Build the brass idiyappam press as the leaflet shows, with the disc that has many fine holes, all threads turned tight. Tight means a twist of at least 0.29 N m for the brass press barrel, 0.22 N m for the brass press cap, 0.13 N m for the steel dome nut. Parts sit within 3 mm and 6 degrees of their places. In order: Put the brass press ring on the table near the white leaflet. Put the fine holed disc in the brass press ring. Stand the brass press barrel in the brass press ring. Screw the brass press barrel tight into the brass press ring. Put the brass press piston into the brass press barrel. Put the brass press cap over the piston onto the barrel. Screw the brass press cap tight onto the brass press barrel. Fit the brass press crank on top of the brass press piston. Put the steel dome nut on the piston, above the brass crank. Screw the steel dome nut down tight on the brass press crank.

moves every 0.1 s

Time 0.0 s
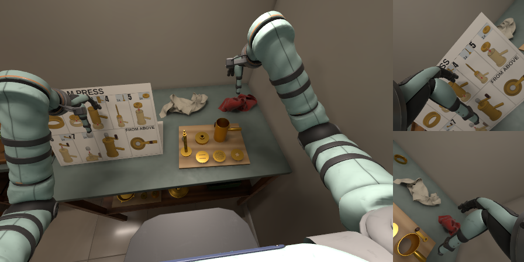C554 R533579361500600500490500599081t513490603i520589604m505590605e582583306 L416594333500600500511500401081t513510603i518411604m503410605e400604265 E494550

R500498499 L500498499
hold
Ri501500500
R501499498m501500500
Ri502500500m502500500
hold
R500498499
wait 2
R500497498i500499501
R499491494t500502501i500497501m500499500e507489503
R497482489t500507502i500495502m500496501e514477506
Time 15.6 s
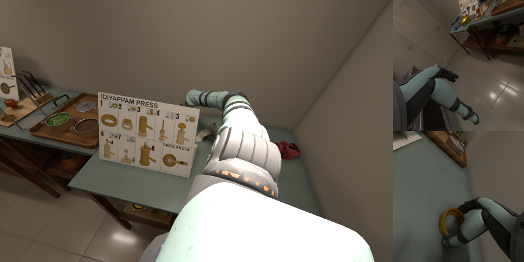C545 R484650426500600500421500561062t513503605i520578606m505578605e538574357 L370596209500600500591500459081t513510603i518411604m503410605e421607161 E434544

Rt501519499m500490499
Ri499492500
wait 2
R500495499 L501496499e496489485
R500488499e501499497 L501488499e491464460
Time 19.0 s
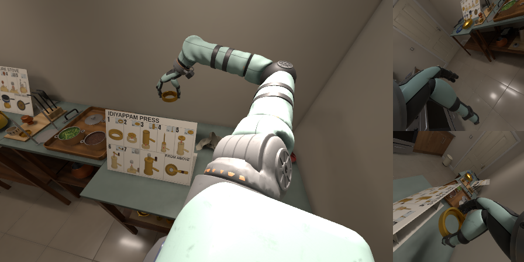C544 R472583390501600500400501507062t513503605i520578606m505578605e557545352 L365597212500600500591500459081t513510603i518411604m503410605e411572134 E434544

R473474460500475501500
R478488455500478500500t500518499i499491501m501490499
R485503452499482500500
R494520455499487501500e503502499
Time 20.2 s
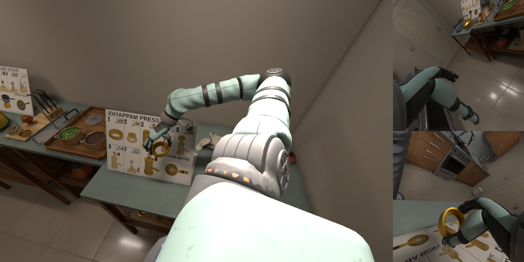C544 R468617343500600500411500454062t513503605i520578606m506578605e557552353 L365597212500600500591500459081t513510603i518411604m503410605e411572134 E434544

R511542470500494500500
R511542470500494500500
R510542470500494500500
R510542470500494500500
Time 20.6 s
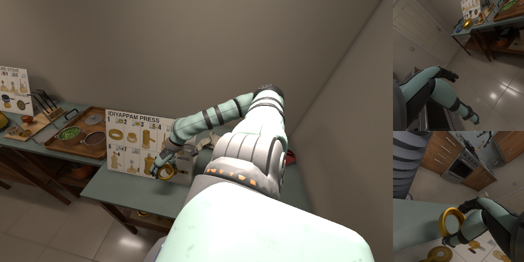C544 R472637330500600501416500446062t513503605i520578606m506578605e557566352 L365597212500600500591500459081t513510603i518411604m503410605e411572134 E434544

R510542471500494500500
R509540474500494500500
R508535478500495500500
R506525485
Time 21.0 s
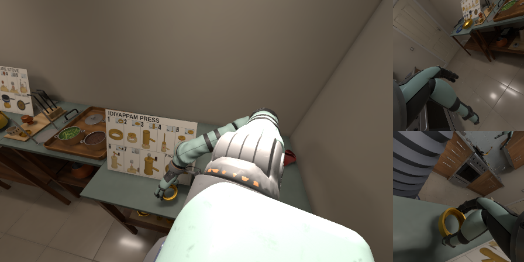C544 R476656318500600500421500439062t513503605i520578606m506578605e558583346 L365597212500600500591500459081t513510603i518411604m503410605e411572134 E434544

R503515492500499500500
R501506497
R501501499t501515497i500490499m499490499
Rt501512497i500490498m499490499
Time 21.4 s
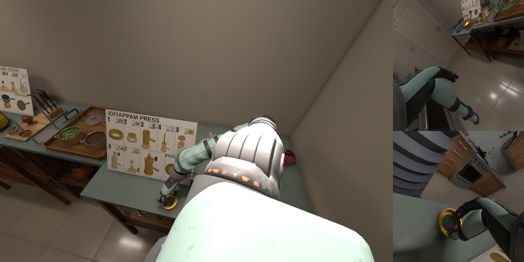C544 R476660316500600500421500438032t513522604i519568606m506567604e558586344 L365597212500600500591500459081t513510603i518411604m503410605e411572134 E434544

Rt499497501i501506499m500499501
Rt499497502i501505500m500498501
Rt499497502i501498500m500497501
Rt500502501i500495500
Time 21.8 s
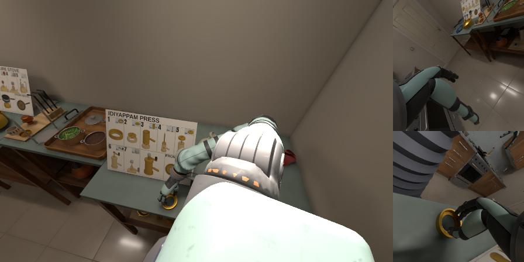C544 R476660316500600500421500438028t513523604i520567606m505561605e558586344 L365597212500600500591500459081t513510603i518411604m503410605e411572134 E434544

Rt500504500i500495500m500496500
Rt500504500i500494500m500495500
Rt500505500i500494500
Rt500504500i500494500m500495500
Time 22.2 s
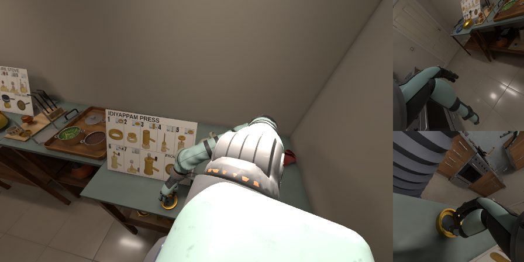C544 R476660316500600500421500438017t513528605i520559606m505555605e558586344 L365597212500600500591500459081t513510603i518411604m503410605e411572134 E434544

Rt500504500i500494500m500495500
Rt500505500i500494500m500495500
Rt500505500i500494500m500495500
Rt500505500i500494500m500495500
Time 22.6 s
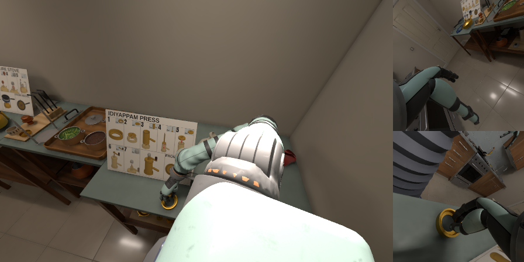C544 R476660316500600500421500438006t513533605i520552606m505550605e558586344 L365597212500600500591500459081t513510603i518411604m503410605e411572134 E434544

Rt500498500i500498500m500501500
Rt500488500i500506500m500508500
R500499499t500482500i500512500m500514500
R499499498t500480500i500516500m500517500
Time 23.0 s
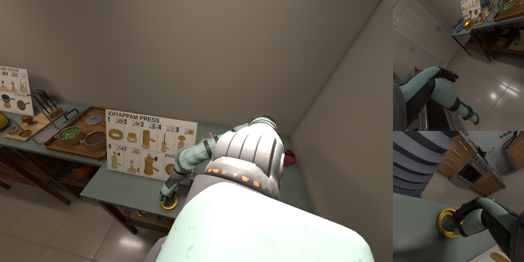C544 R476660316500600500421500438017t513525605i520556606m505555605e558586344 L365597212500600500591500459081t513510603i518411604m503410605e411572134 E434544

R499499498t500480499i500518499m500518500
R499499498t500481499i500518499m500518500
R498499498t500481500i500518500m500518500
R498498498t500484499i500515500m500516500
